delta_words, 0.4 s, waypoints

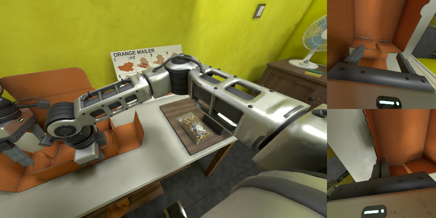R -223 391 192, -5 99 10, -40 -11 91, 2. L -413 341 189, 8 98 -18, 39 -20 -90, 91. Base. Head -26 42. Camera 442, 0 67 74, 100 0 0

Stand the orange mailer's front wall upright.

R left 4 down 1 away 7 tipnear 7 tipright 3 close 2 L left 2 down 21 away 1 tipaway 9 tipleft 4 close 13 B500500500
